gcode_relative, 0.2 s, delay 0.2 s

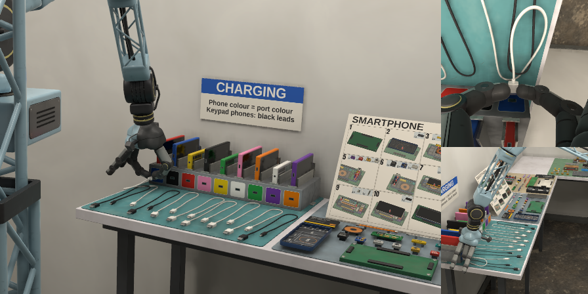R 821 -149 32, 21 -9 -97, 34 94 -2, 8, tips 0 -18 159, 30 126 156, 0 13 161, -30 126 156. Camera -938 -542 495, 97 10 -20, 12 -99 5

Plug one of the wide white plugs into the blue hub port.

G91 G1 X3.1 Y-0.9 Z2.6 A0.5 B0.3 C-0.5 S0.0
